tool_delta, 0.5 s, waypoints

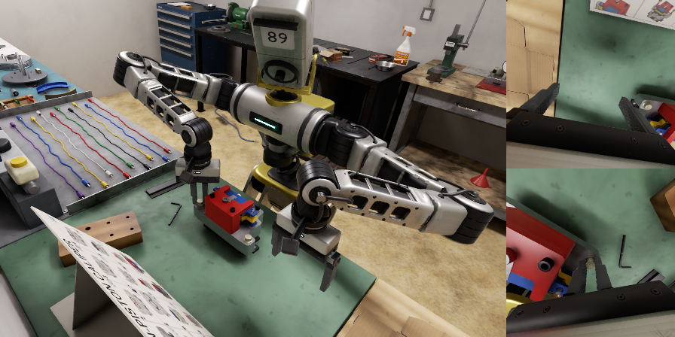R -114 577 692, 0 100 0, -100 0 -4, 17. L 125 516 425, 1 100 0, -73 0 68, 110. Base. Camera 664, 3 56 83, 100 -6 0

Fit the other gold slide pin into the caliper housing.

R500500504500500500510 L500500500 B500500500
